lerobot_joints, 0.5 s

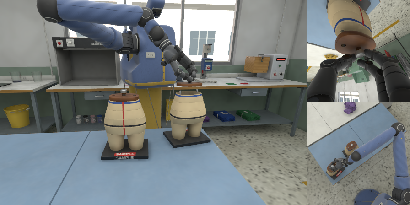R joints 113 49 -104 128 -49 -13 55, 742 -61 323, 51 46 -73, -46 86 22, 7, tips 0 -16 175, 15 22 179, -15 5 174. Torso joints 680. Base. Camera 1450 -512 445, -90 34 -29, 35 94 0
{"j1.pos": 112.6, "j2.pos": 48.6, "j3.pos": -103.6, "j4.pos": 128.0, "j5.pos": -49.2, "j6.pos": -13.0, "j7.pos": 55.0, "grip.pos": 5, "thumb_x.pos": 0.0, "thumb_y.pos": -15.8, "thumb_z.pos": 175.4, "index_x.pos": 15.2, "index_y.pos": 21.8, "index_z.pos": 178.8, "middle_x.pos": -15.2, "middle_y.pos": 5.5, "middle_z.pos": 173.6, "t1.pos": 680.1, "forward.pos": 0.0, "left.pos": 0.0, "turn_left.pos": 0.0}

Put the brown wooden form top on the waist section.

{"j1.pos": 111.7, "j2.pos": 48.6, "j3.pos": -103.8, "j4.pos": 128.2, "j5.pos": -48.5, "j6.pos": -14.2, "j7.pos": 54.5, "grip.pos": 0, "thumb_x.pos": 0.0, "thumb_y.pos": -2.8, "thumb_z.pos": 171.4, "index_x.pos": 15.2, "index_y.pos": 0.5, "index_z.pos": 171.1, "middle_x.pos": -15.2, "middle_y.pos": 4.9, "middle_z.pos": 173.6, "t1.pos": 680.1, "forward.pos": 0.1, "left.pos": 0.0, "turn_left.pos": 0.1}
